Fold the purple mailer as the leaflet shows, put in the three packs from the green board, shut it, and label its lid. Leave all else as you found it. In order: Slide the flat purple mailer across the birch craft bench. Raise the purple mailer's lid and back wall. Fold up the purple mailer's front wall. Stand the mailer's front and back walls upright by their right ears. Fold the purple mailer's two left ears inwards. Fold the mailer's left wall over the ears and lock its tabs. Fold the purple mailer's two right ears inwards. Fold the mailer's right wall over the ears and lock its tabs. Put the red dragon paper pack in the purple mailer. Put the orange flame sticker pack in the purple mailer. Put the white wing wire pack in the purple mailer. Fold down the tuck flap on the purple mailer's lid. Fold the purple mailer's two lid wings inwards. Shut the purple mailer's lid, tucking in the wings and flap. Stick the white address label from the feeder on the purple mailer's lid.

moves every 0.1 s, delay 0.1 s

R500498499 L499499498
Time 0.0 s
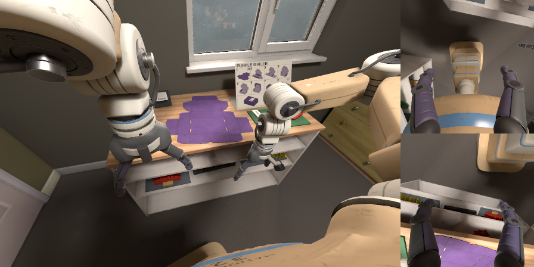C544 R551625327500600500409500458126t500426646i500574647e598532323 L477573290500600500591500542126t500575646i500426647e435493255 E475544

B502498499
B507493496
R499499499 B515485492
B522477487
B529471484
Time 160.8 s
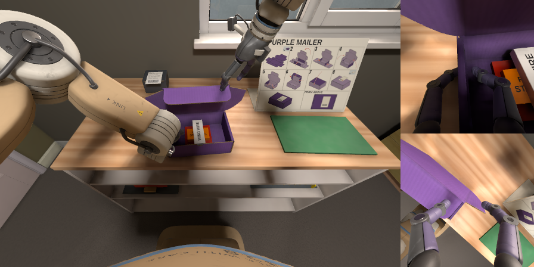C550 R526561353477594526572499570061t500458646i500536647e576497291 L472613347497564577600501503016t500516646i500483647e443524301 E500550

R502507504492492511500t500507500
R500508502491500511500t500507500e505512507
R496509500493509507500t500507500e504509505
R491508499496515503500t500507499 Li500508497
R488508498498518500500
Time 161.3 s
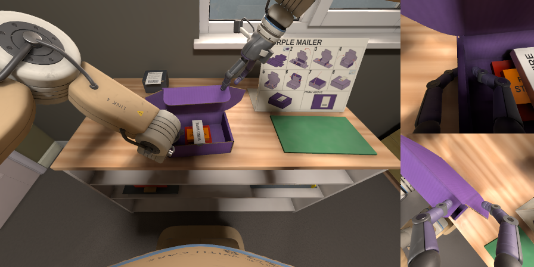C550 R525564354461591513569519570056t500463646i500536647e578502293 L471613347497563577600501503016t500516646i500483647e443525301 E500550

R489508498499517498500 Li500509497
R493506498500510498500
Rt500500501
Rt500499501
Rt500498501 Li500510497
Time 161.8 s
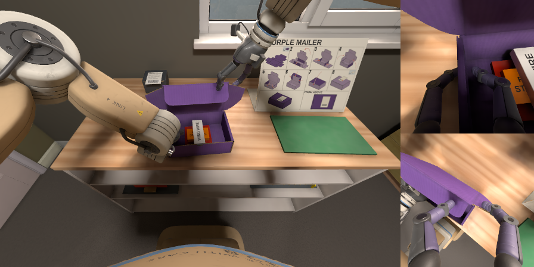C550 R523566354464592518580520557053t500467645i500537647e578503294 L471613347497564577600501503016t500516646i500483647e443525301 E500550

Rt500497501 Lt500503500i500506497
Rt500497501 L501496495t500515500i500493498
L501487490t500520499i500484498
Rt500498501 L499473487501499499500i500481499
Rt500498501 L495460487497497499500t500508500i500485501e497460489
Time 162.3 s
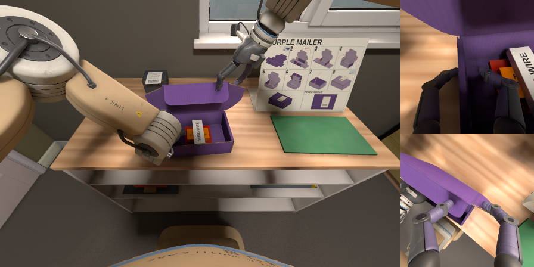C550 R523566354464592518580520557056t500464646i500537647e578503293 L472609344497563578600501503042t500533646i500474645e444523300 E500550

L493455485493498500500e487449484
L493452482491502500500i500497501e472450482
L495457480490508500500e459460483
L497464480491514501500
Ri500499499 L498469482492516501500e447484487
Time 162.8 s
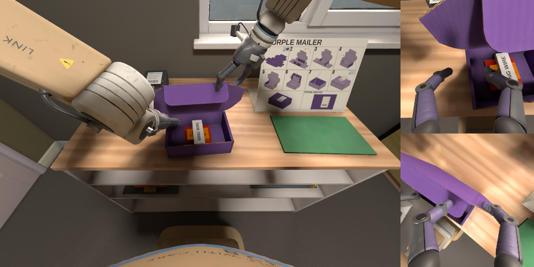C550 R523566354465592518580519557057t500463646i500537647e578503294 L469588336501573569600500498057t500537646i500463646e434501293 E500550

L498470486492517500500e446492486
L498472495491517500500
R498502499 L499472502491518501500
Ri500499500 L499473509492518500500
L499473515492517500500
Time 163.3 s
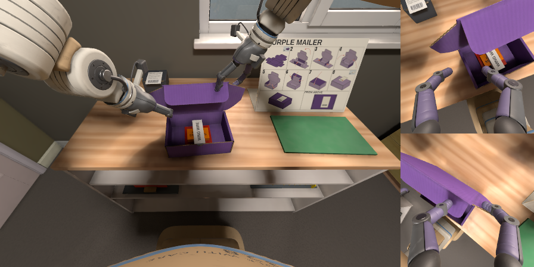C550 R523566354465592518580519557057t500463646i500537646e579503294 L469574333519582554594500467058t500537646i500463646e409495285 E500550

L499474522492517500500
L500475526493517500500
L500479528492516499500
Rt500500499i500499501 L501484529491514498500
L503499521492506495500
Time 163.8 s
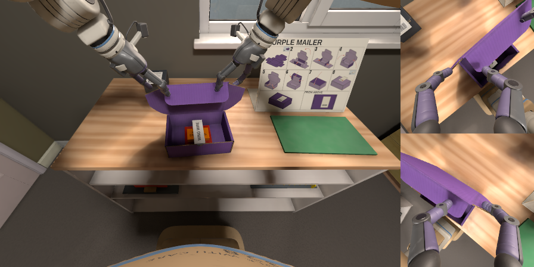C550 R523566354465592518580519557058t500462646i500537646e578503294 L469562345533589532580491441058t500537646i500463646e404497284 E500550

L505513511494497493500
L504514503497494495500
Rt500501501i500499500
Rt500501501 L500500499
hold
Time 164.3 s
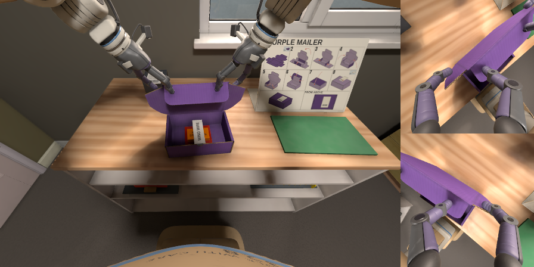C550 R523566354465592519580519557058t500462646i500537647e579503293 L471565350539588526580481443058t500537646i500463646e407501288 E500550

Rt500501501
Ri500498499
R500503499501501500500t500500501i500500499 L500500498500497500500t500501499i500499500
R502505500505502500500i500501499 L500502498501490501500
R504506501508504499500t500499500 L501504498502484503500t500501500
R505507501509508497500 L501505498502482504500
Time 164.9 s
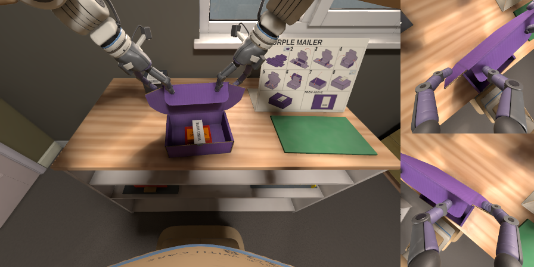C550 R523566354464591520580519557058t500462646i500536646e581503293 L471566350538588528582481446058t500538646i500463646e407501288 E500550

R504507502508513494500 L501505499502482506500
R503506502505516493500t500503500i500501501 L500504500501482507500
R501505500501518493500t500503500i500498500 L500503500500482508500
R500504498498519495500t500507499i500492499 L501502499499482507500
R499502497497520497500i500491499 L502501499498482504500t500502500i500497501
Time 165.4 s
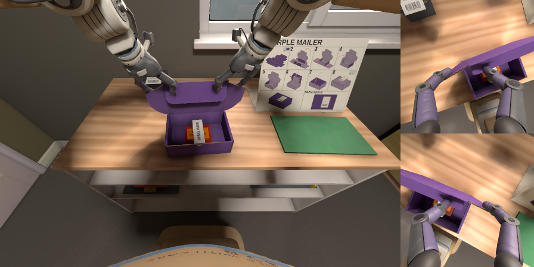C550 R525569356478590537591506540063t500458646i500538647e580502293 L470569350516590540597492478060t500539646i500462646e416499290 E500550

R498501495496520499500t500505500i500496500 L503500497496482501500
R495501494495520501500t500501500i500503500 L505500496495481499500t500503500i500497500
R491501493495519502500t500498500i500505500e474499499 L509500495495481498500e527498500
R487501492496517502500t500495500i500507500e473497497 L514500495496484497500t500505500i500497500e527496497
R482500492498513503500t500493500i500506500e476496496 L519499496499487496500i500498500
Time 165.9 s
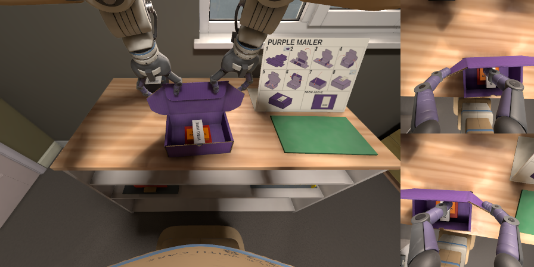C550 R523570354491593535600506507059t500463646i500538646e569501293 L472570349502593536599494512064t500539646i500458647e429497290 E500550

R481499492499507505500t500492500i500505500e487498498 L520498496500493495500t500508500i500498500
R486497493499497508500t500492501 L515497496501502493500
R493496493499490510500i500498501 L509496495501510490500t500499500
R498496493498487512500t500502500i500496501 L504495495501514488500t500492500i500510500
R500495495497488514500t500509499i500489500 L501494496500513486500t500490500i500513500
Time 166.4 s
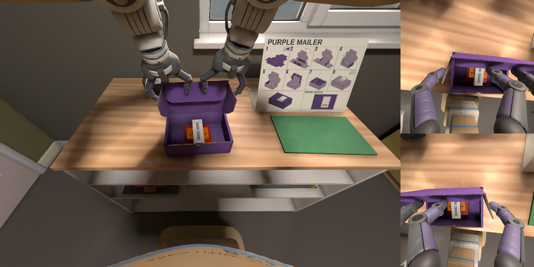C550 R516569351484593532599516503081t500453646i500551646e569499292 L480569347509593535597484517078t500545646i500450647e430497290 E500550

R501494497495491516500t500511499i500485500 L499494497499509484500
R502494499493496517500t500496500i500496500 L498493499497505482500t500496500i500510500
R502493501491501517500 L497493501495500482500t500503500i500505500
R501493503490505514500 L498493503492496484500t500509500i500499500
R499495504488508510500t500497500i500498501 L500493504490492487500t500511500i500498500
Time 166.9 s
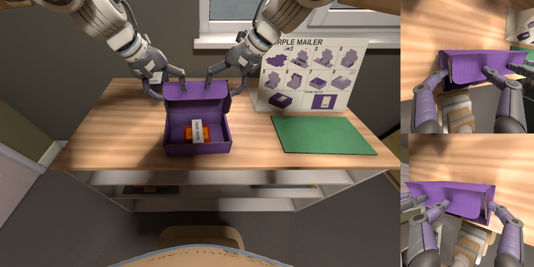C550 R516566350456587520590543511076t500456646i500549646e585505293 L480567346539587529590457507064t500536646i500455647e410503290 E500550

R499496504489509507500i500496501 L501495504490491491500i500499500
R498498502493505504500i500494501 L501497502
Ri500493501
R499499498i500492501 L500499498500500500500i500505500
Ri500491501 Li500506500
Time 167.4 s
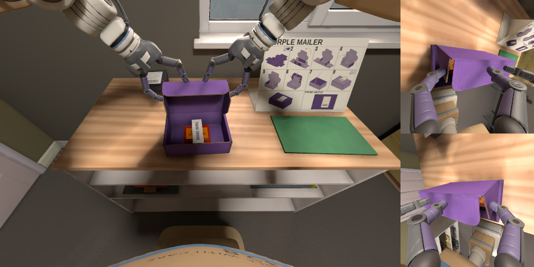C550 R516565351448584512585553495082t500453646i500551646e584508295 L480565348548585523582447521081t500547646i500449647e407506291 E500550

L500499499
Ri500491500 L499499501496496497500i500507500
R498499499499500500500 L497499504491492493500i500507500
L495498505489490491500i500507500
R497499499499499500500 L494498505489489491500i500507500
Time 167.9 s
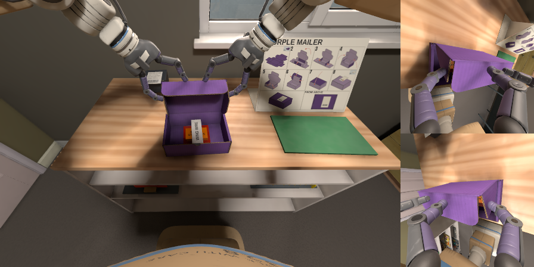C550 R516565352448584512585553495078t500453646i500548647e583508295 L479565349551584520579445529080t500547646i500451646e407508292 E500550

R498499497499499500500i500493500 L495499505489488492500i500507500
L496500505488488494500
L498501505488488498500
L500502504488490503500
R500499499500500500500 L503503502490494510500
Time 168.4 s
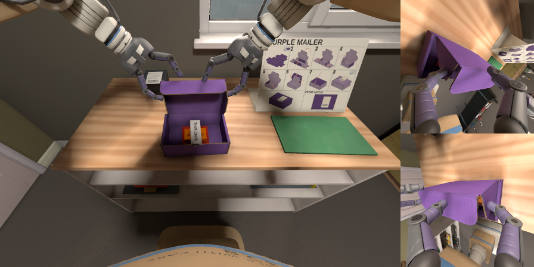C550 R515565351447584510584553495077t500453646i500547647e583508295 L477565352557581514563446556077t500547646i500453646e408511293 E500550

R500499498 L506503500494499515500
R500501495501499500500 L508503495500503515500
R501502490504498501500 L507504489506507513500i500503501
R500504486506498501500 L505506484510509510500
R500505483507497501500t500498500i500498500 L504506482512510508500t500502500i500500501
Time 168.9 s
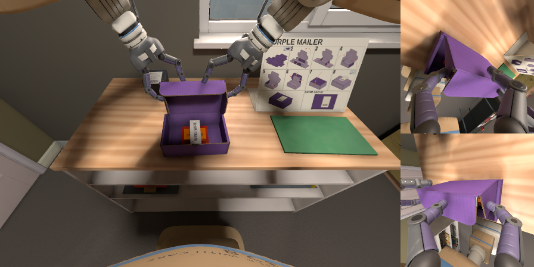C550 R515565350447584510584553496076t500453646i500545647e585508295 L478567352540591508570464561076t500547646i500455646e425505294 E500550

R499508481508494500500 L504507481512511505500
R499510480510489497500i500499500 L504507482511511502500i500499500
R498511479511487495500i500499500 L504508483510512501500
R498512480512487494500i500501500 L503509483510512500500
R499513482514489495500 L503510484510509501500
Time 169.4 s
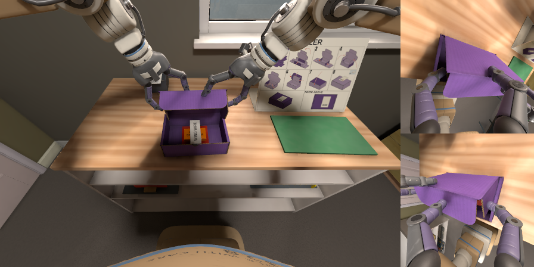C550 R515570341448583517585549518079t500451646i500546646e595510293 L480572343533592522585461536082t500549646i500451647e415504292 E500550

R500514482515490495500t500498500i500501500 L503510485512508502500t500502500i500501500
R501515483516491495500i500501500 L504511485513507503500t500503500
R499517484516492494500 L504513485514507504500
R499518486516493493500i500499501 L504514486515506505500i500504501
R499518487516494492500 L504513487515506506500
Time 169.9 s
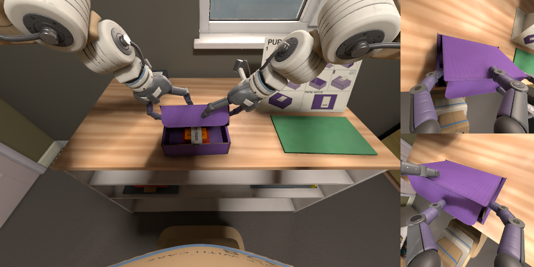C550 R515577333452582530584534542085t500449646i500551646e599511292 L482577337534587535589458517086t500551646i500447646e408506291 E500550

R499512491511496494500 L503509491510504505500i500506501
Ri500496501 Lt500498500i500505500
Ri500497501 Lt500494500i500510500
Rt500504500i500493500 Lt500492500i500513500
Rt500507500i500489500
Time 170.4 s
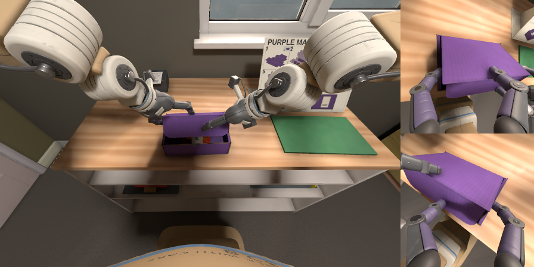C550 R515584329457580542583517553089t500449646i500554647e597512293 L482581333531582548592462505088t500550646i500446646e410506292 E500550

R503498500500496502500 L500499499500501501500
R507498501501492504500
R510498501501490504500t500503500
R511498501501490504500t500503500i500492500 Lt500496500i500508500
R511499501501490504500t500504500i500493500 Lt500498500i500506500
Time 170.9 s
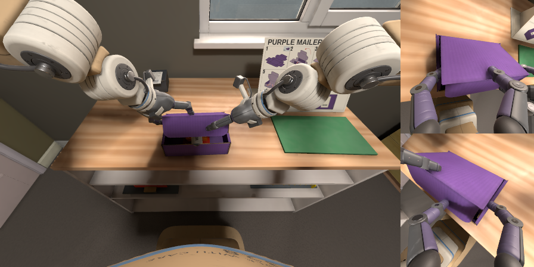C550 R517584329450578538577520561074t500455646i500546647e604515291 L483581333532582547592462504083t500549646i500449647e410506292 E500550

R511499501501490504500t500505500i500494500 Lt500499500i500504500
R510497501502489500500t500502500i500498500 Li500503500
R507495502505488495500t500496500i500504500 Lt500499500i500502500
R503494504507489491500t500492500i500508500
R499494504508490488500t500492500i500508500e483482505
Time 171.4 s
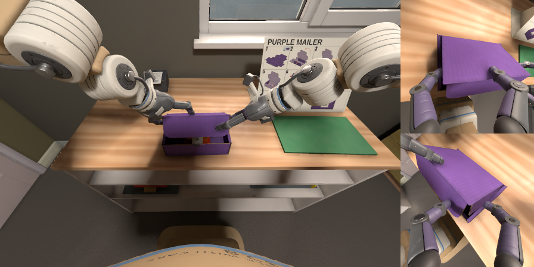C550 R522583330442576530563518576065t500459646i500540647e612519287 L482581333531582547593463504087t500551646i500447646e410506292 E500550

R497492504508491487500 Lt500496501i500507501
R497492503508491487500i500503500 Lt500494501i500511501
R495494503506489487500 Lt500493500i500512501
R493495503503487488500t500503500i500498500 Lt500493500
R492496502500486490500t500505500i500494500 Lt500493500i500511500
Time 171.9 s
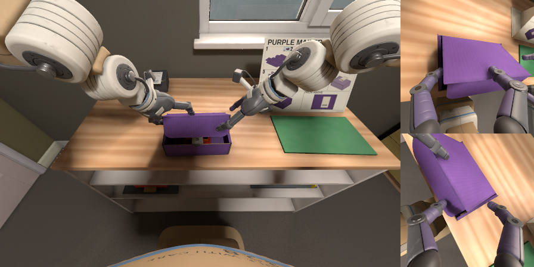C550 R522581333453582532551496586081t500451646i500548647e603510290 L482581333531582547593463504086t500550646i500447646e410506292 E500550

R491497502499485491500t500508500i500490500 Lt500495500i500508500
R491499501497484494500 Lt500497500i500506500
R492501500494485496500t500507500i500493500e478490502 Lt500498500i500504500
R495503498493489499500t500501500i500501500e481489500 Lt500499500i500503500
R498503497492495501500e488495501 Li500502500
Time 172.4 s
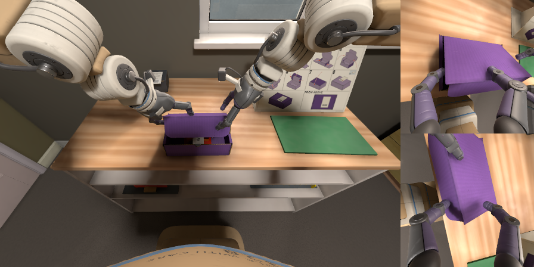C550 R517580334459590515522494597064t500458646i500539647e591505292 L482581333531582547593463504081t500548646i500450647e410506292 E500550

R500503497494498502500 Lt500500501i500502500
Li500501500
hold
Lt500500499
hold
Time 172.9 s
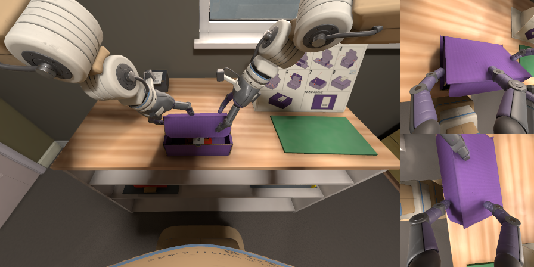C550 R517582333458590506516502599067t500458646i500541647e589504292 L482581333531582547593463504085t500549647i500448646e410506292 E500550

hold
Lt500499500
R501499498 Lt500498500i500503500
hold
R501499499 Li500504500
Li500504501
Li500503501
L496499499501502500500t500499500
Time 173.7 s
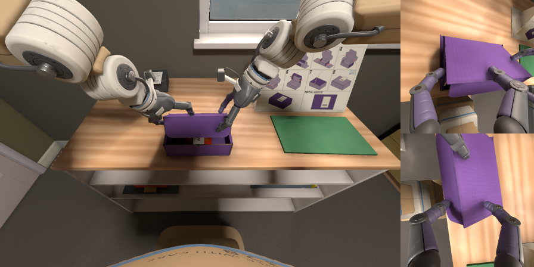C550 R517582333457590506517502599067t500458646i500541647e589504292 L482581333531582547593463504085t500549646i500448646e411506292 E500550

L486499501503508500500t500498500i500504500e477505494
L475498503505513501500t500497500i500507500
L467497505505515501500t500502501i500499500
L465498505506516501500
L465498505506517501500t500503500
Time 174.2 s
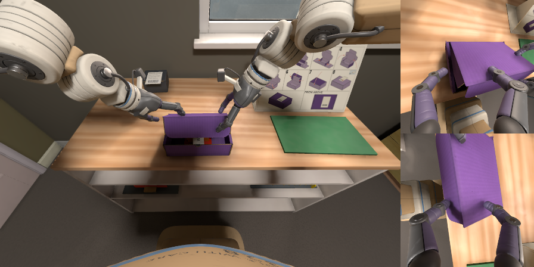C550 R517582333457590506517502599067t500457646i500541647e589504292 L474581335537580547592464488080t500549646i500453647e397509288 E500550

L467498505506517501500
L471500506506516501500
L478504507506516501500t500499500
L489513508506517501500
L498519509507517501500
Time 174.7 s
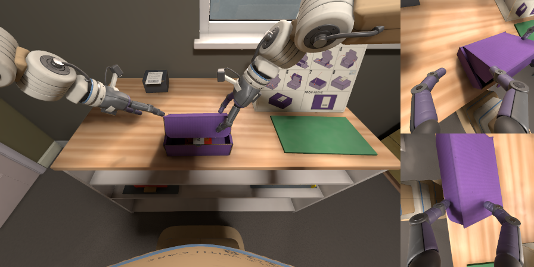C550 R517582333458590506517501599067t500457646i500541647e589504292 L458582338550576542585468457086t500552646i500449647e379519277 E500550

L503522509507516502500
Rt500501500 L505523509506516502500
L506522509506515501500
L506521508505513500500e508510511
L505516504503507500500
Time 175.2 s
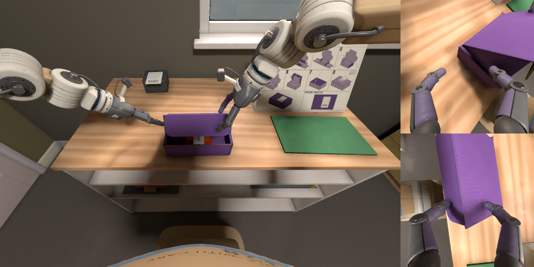C550 R517582333458590506517502599067t500457646i500541647e589504292 L459592343559573534570475433085t500551646i500449647e380527281 E500550

L505512501
L504511500
R500500498502502499500t500502500i500497500 L504509500
R500504496507505499500t500506499i500491499
R500507494512507499500i500491499
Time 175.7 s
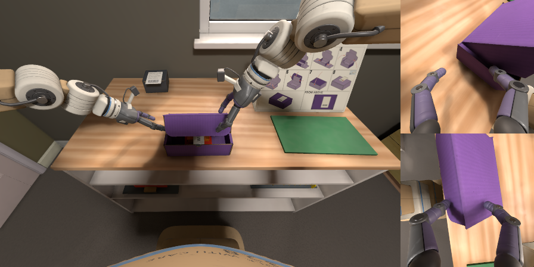C550 R517582333458591507518500598066t500458646i500541647e589504292 L461600345562572532564477426086t500552646i500449647e382530283 E500550

R500509495514507498500t500506500i500490499
R499509495515506498500t500505500i500491499 L502503498501500502500
R498511495516505499500e493498501 Lt500499501
R498512495516504500500t500505500i500490499 Lt500498501
R499514493515502501500
